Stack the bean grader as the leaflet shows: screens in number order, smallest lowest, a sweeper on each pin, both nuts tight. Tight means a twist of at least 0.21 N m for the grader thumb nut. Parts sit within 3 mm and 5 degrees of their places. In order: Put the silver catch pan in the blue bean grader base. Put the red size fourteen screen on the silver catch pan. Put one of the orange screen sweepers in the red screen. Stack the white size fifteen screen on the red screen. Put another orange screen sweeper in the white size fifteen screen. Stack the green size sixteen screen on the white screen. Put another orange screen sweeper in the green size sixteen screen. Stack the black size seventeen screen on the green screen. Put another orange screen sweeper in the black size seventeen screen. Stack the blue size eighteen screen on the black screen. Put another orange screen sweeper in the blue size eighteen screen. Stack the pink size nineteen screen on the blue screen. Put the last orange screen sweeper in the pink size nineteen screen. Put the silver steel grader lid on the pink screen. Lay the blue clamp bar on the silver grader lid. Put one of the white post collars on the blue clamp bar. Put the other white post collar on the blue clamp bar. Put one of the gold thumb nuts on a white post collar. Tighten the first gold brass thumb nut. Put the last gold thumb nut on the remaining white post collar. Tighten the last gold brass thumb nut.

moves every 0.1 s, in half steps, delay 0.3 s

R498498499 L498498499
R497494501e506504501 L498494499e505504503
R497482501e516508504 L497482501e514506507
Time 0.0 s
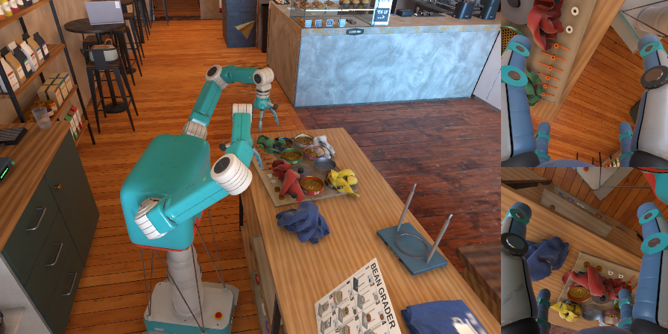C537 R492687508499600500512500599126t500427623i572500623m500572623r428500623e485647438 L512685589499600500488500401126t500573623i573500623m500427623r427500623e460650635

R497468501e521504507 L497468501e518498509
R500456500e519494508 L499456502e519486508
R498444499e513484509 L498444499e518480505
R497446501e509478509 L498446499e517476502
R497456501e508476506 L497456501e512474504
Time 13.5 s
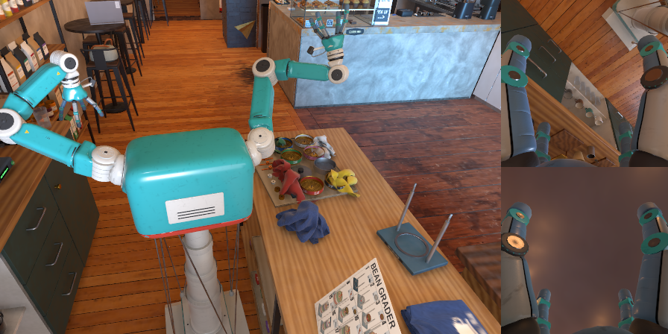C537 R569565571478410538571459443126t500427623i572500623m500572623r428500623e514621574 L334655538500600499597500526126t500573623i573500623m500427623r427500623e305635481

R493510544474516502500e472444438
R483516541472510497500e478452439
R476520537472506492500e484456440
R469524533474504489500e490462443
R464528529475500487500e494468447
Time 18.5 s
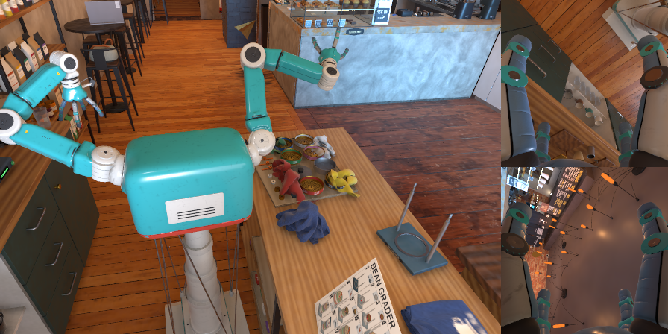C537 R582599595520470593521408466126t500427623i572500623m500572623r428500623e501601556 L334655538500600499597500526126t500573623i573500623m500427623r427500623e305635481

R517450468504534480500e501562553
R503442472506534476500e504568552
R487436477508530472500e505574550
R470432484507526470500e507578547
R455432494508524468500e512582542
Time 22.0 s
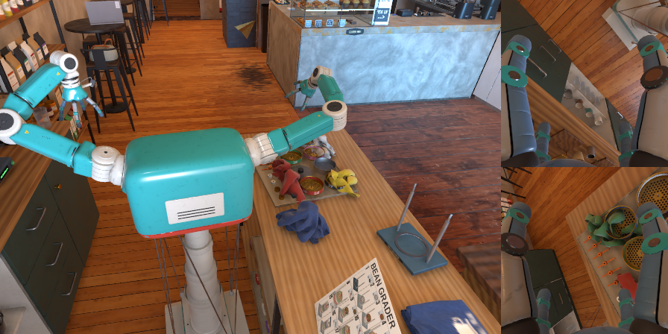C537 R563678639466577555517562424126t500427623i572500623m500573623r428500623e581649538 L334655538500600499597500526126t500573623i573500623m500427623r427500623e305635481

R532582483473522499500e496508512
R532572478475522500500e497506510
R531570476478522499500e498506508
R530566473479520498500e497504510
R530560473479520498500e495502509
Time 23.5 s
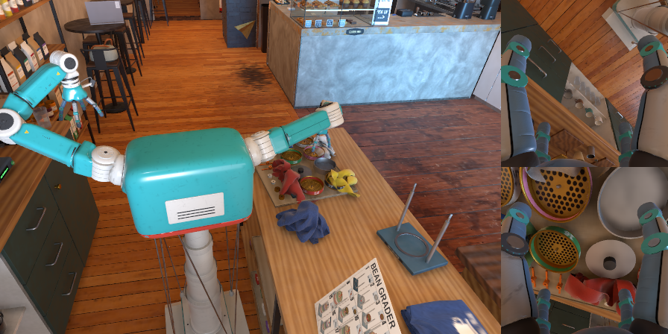C537 R589731619490599513465509407126t500427623i572500623m500573623r428500623e579653546 L334655538500600499597500526126t500573623i573500623m500427623r427500623e305635481

R520514479491510495500e496498503
R519512481494510494500e496494503
R516508483496508495500e499498502
R516508483495506497500e498500504
R514506487495504497500
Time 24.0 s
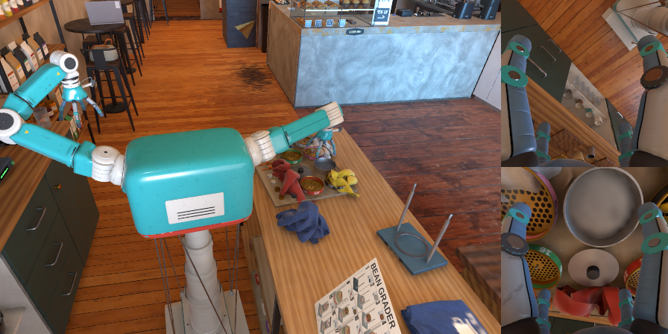C537 R595737613496600505456503410126t500427623i572500623m500573623r428500623e578654547 L334655538500600499597500526126t500573623i573500623m500427623r427500623e305635481

R509504491497504496500
R506502492497504496500
R504500493
R503498495
hold
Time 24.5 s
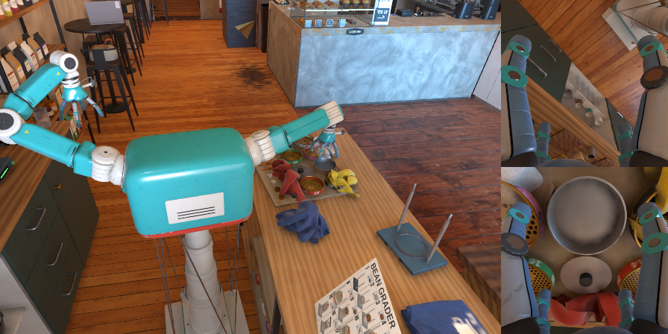C537 R598739609500600501451501413126t500427623i572500623m500573623r428500623e578653547 L334655538500600499597500526126t500573623i573500623m500427623r427500623e305635481

hold
R504512500500502500500
R512530504
R517552507499504502500
R520566506499506502500
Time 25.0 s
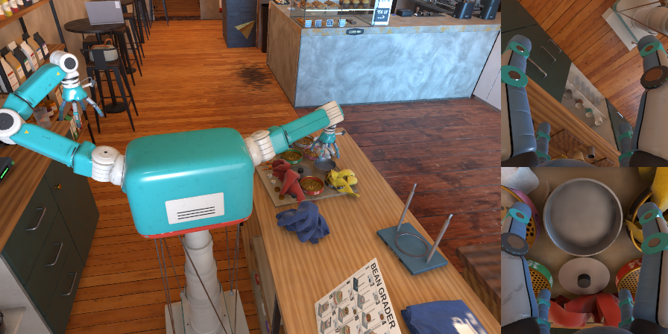C537 R599739608500600500451500413126t500427623i572500623m500573623r428500623e578653547 L334655538500600499597500526126t500573623i573500623m500427623r427500623e305635481

R514564503
R507552499
R503536499
R500522500
R498510499
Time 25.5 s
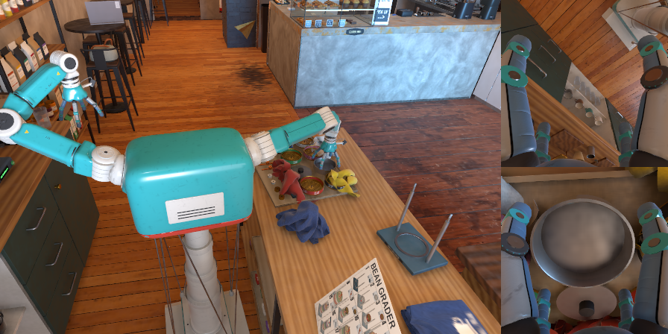C537 R603755610499600499448499415126t500427623i572500623m500573623r428500623e575663554 L334655538500600499597500526126t500573623i573500623m500427623r427500623e305635481

R501502498
hold
hold
Rt500504500i496500500m500496500r504500500
Rt500512500i488500500m500488500r512500500
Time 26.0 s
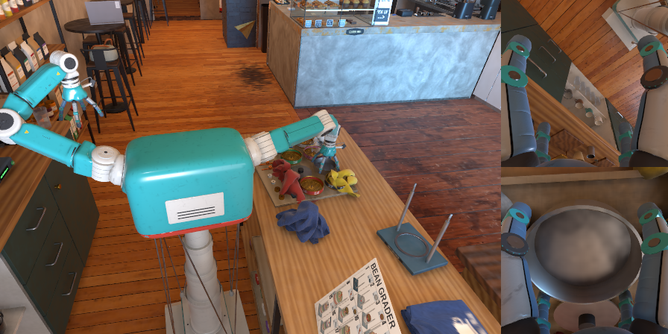C537 R603760610499600500448500415126t500427623i572500623m500573623r428500623e574668556 L334655538500600499597500526126t500573623i573500623m500427623r427500623e305635481

Rt500510503i487500504m500487504r513500504
Rt500500499i500500499m500499499r499500499
Rt500506502i488500502m500488502r512500502
Rt500523502i464500500m500464500r537500500
Rt500539499i444500491m500444491r557500491
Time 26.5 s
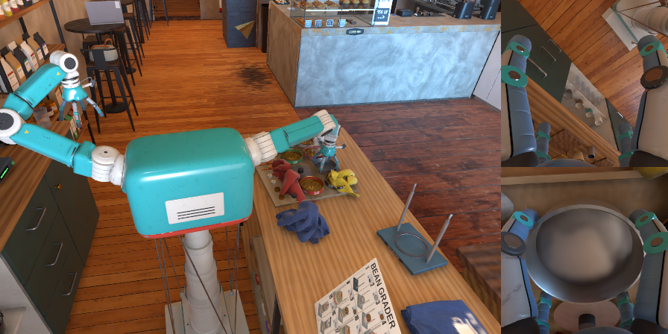C537 R603760610500600500448500415116t500435624i565500625m500565624r435500624e574668556 L334655538500600499597500526126t500573623i573500623m500427623r427500623e305635481

Rt500541498i441500489m500441489r560500489
R501494498
R501478498
R500458500
R491430500501500498500
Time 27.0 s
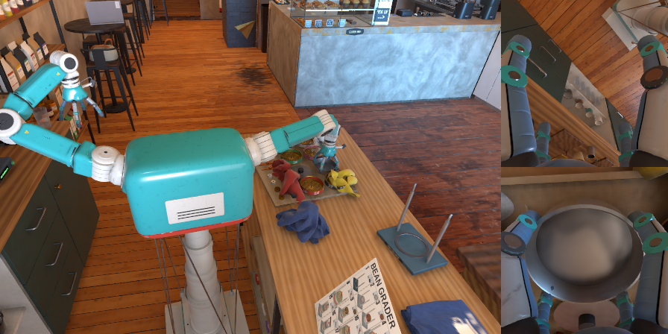C537 R603760610500600500448500415112t500437624i562500624m500562624r437500624e574668556 L334655538500600499597500526126t500573623i573500623m500427623r427500623e305635481

R480410499
R458410489500498500500
R440424477
R436442455500498500500
R439456436500496500500
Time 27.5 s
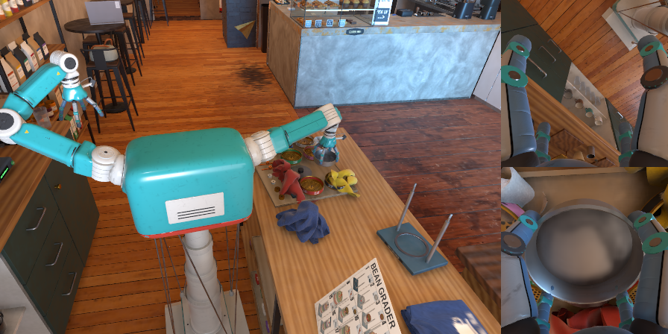C537 R600744610501600500448500415112t500437625i562500624m500562624r437500624e577658551 L334655538500600499597500526126t500573623i573500623m500427623r427500623e305635481

R442462426
R444466430499496502500
R457474445
R471482464
R486490484
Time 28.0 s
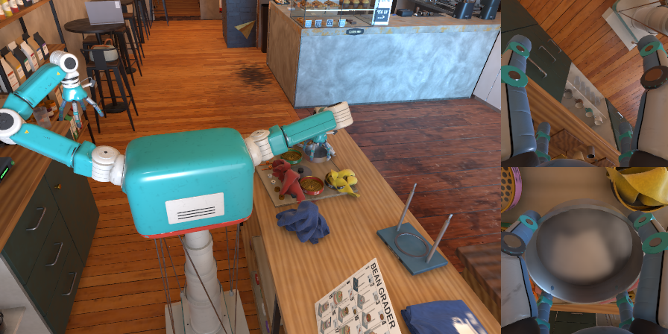C537 R583731595501600501450501413112t500437625i562500624m500562624r437500624e583646532 L334655538500600499597500526126t500573623i573500623m500427623r427500623e305635481

hold
R498496499
hold
R500496500 L501498498 B499501500
B491501501
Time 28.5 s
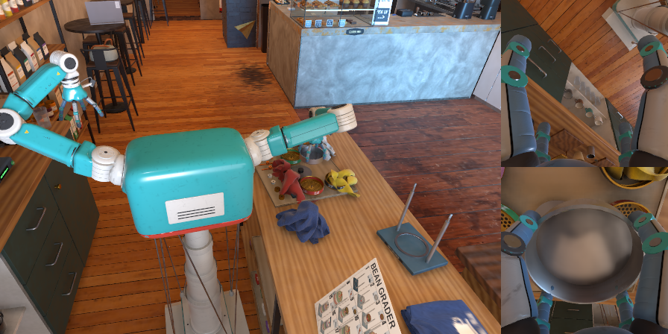C537 R577728589500600500451500413112t500437625i562500624m500562624r437500624e584644523 L334655538500600499597500526126t500573623i573500623m500427623r427500623e305635481

B476501504
L504494488 B462500512
B455499519
B455499519
B462499519
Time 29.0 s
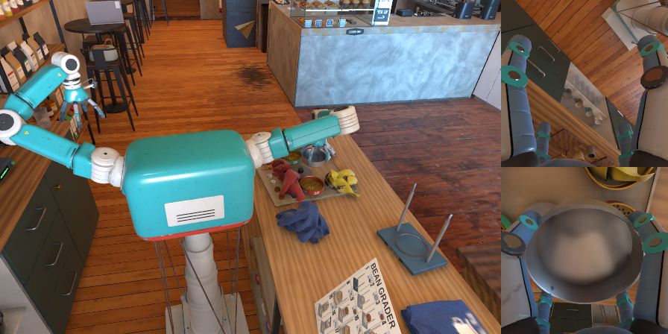C537 R580728581500600499450499413112t500437625i562500624m500562624r437500624e586644516 L337655533501600498597500524126t500573623i573500623m500427623r427500623e306635478

R499500506 B477499516
B488498510
B483498501
B470498493
R506492485 B459498486
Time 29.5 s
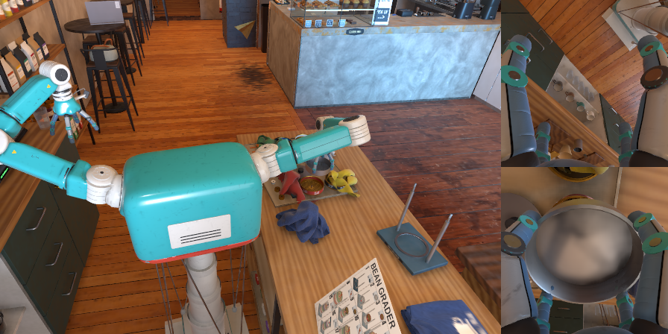C537 R581728566500600500453500412112t500437625i562500624m500562624r437500624e589644501 L340654509500600500596500528126t500573623i573500623m500427623r427500623e311635454

R505490482503500499500 B452498482
B451498478
R499500506 B457498477
B468499481
R496498503 B482499487
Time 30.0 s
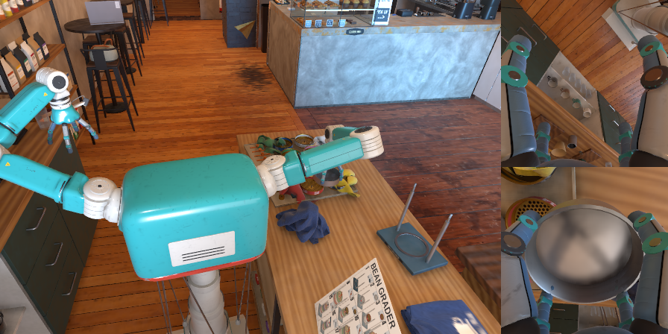C537 R590727542500600500451501413112t500437625i562500624m500562624r437500624e595644481 L346654492500600500597500525126t500573623i573500623m500427623r427500623e316635438

hold
hold
hold
hold
hold
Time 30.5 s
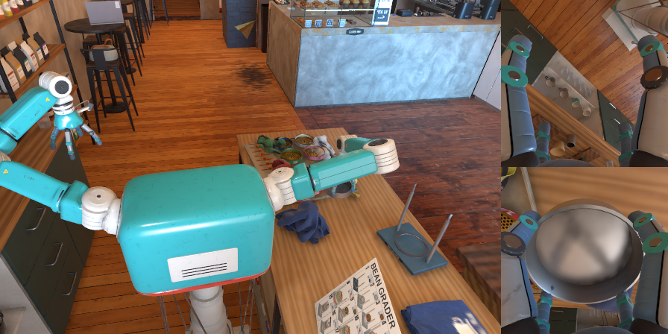C537 R597728527500600500447500415112t500437625i562500624m500562624r437500624e601644462 L352654486500600500598500521126t500573623i573500623m500427623r427500623e320635432

hold
hold
hold
R501496498
B500500500
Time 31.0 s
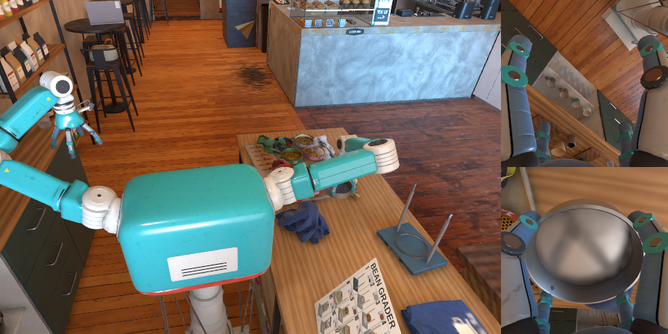C537 R597728526500600500447500415112t500437625i562500624m500562624r437500624e601644461 L352655487500600499598500521126t500573623i573500623m500427623r427500623e320635432

R510490489
R522480480
R538464462500498500500
R556450446
R566444435500498500500
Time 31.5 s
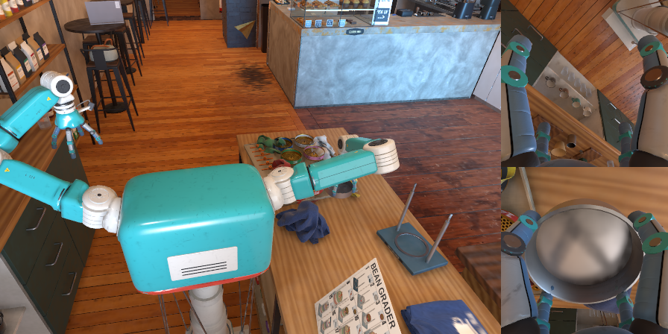C537 R598727525500600500447500415112t500437625i562500624m500562624r437500624e601644460 L352655487500600499598500521126t500573623i573500623m500427623r427500623e320635432

R568444436500496500500
R569444437e493496437
R569442437500498500500t500539498i441499489r559499489e492502442
R569442437499498502500
R570442435499496502500
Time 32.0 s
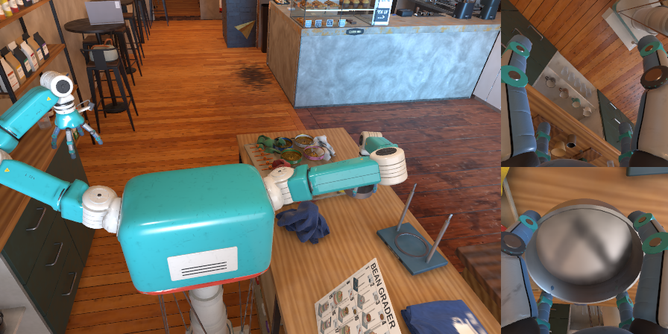C537 R614714510501600500450500414112t500437625i562500624m500562624r437500624e600641443 L352655487500600499598500521126t500573623i573500623m500427623r427500623e320635432

R568444436
R568444436500498500500
R569444437500496500500e494500481
R569446437i441499489r559499489e497502489
R570456433500498500500i441499489r559499489e498502495
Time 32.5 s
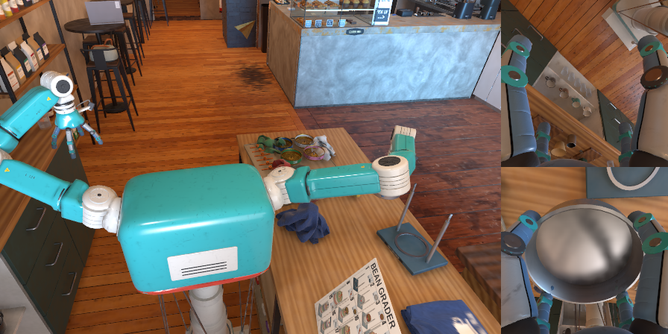C537 R633698492500600500452500412112t500437624i562500624m500562624r437500624e597640431 L352655487500600499598500521126t500573623i573500623m500427623r427500623e320635432

R570468428i441499489r559499489
R557480440499498497500i441499489r559499489
R539490457i441499489r559499489
R521496477i441499489r559499489
R506498492500500500500i441499489r559499489
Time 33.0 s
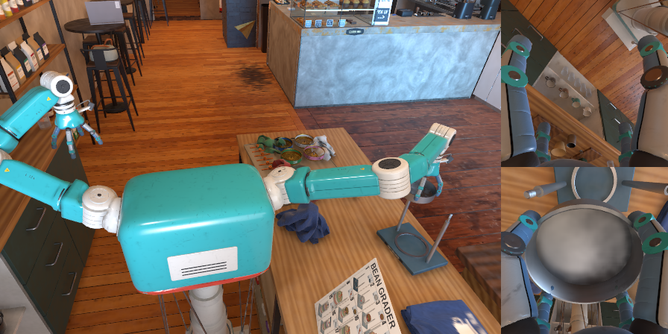C537 R652687474499600500454500411112t500437624i562500624m500562624r437500624e597640428 L352655487500600499598500521126t500573623i573500623m500427623r427500623e320635432

Ri441499489r559499489
Ri441499489r559499489
R500496500t500538498i441499489r559499489
Ri441499489r559499489
R502496501i441499489r559499489
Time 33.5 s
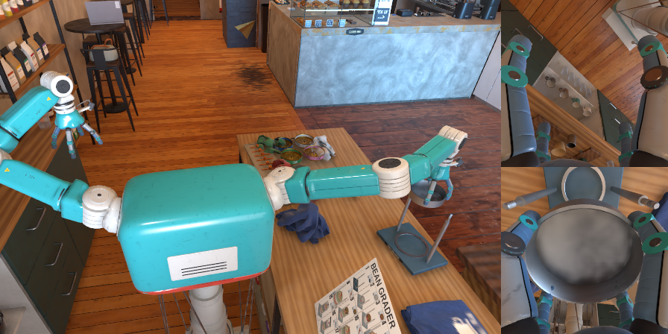C537 R656687469500600500454500411112t500437624i562500624m500562624r437500624e597641429 L352655487500600499598500521126t500573623i573500623m500427623r427500623e320635432

R504494505i441499489r559499489
R506492506500498500500i441499489r559499489
Ri441499489r559499489
Ri441499489r559499489
Ri441499489r559499489
